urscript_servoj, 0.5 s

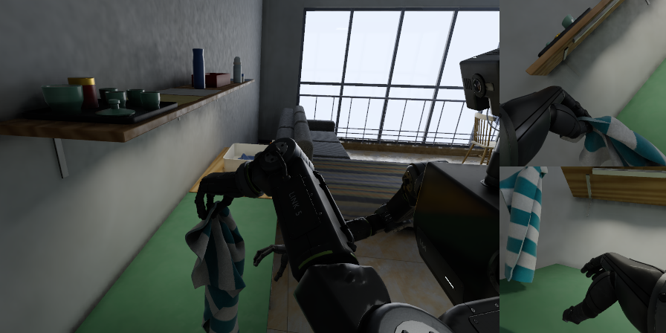R joints -10 43 -18 109 23 -5 45, 486 -199 879, 49 57 -66, 83 -8 55, 67, tips 13 0 104, 18 79 106, 3 79 105, -11 79 102, -24 80 90. L joints 95 33 -74 105 49 -75 59, 595 41 1219, 36 -10 -93, -90 23 -37, 0, tips 11 -30 105, 18 -42 105, 3 -43 107, -10 -38 103, -23 -40 92. Torso joints 765. Base. Camera 452 521 1500, 12 -93 -35, -99 -14 2
servoj([-0.1824, 0.7480, -0.3066, 1.9106, 0.3934, -0.0823, 0.7861]) # right
rq_move(43) # right
set_thumb([0.013, 0.000, 0.104]) # right
set_index([0.018, 0.079, 0.106]) # right
set_middle([0.003, 0.079, 0.105]) # right
set_ring([-0.011, 0.079, 0.102]) # right
set_little([-0.024, 0.080, 0.090]) # right
servoj([1.6581, 0.5685, -1.2861, 1.8274, 0.8599, -1.3031, 1.0226]) # left
rq_move(255) # left
set_thumb([0.011, -0.030, 0.105]) # left
set_index([0.018, -0.042, 0.105]) # left
set_middle([0.003, -0.043, 0.107]) # left
set_ring([-0.010, -0.038, 0.103]) # left
set_little([-0.023, -0.040, 0.092]) # left
set_torso([0.765])
set_base([0.000, 0.000, 0.0000])

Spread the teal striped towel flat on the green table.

servoj([-0.3277, 0.4430, -0.1040, 2.0162, 0.2515, -0.2685, 0.9422]) # right
set_ring([-0.010, 0.080, 0.102]) # right
set_little([-0.023, 0.081, 0.090]) # right
servoj([1.7590, 0.4723, -1.3873, 1.7287, 0.8496, -1.3464, 1.1469]) # left
set_thumb([0.020, -0.076, 0.074]) # left
set_index([0.014, -0.015, 0.090]) # left
set_middle([0.005, -0.026, 0.098]) # left
set_little([-0.024, -0.041, 0.092]) # left
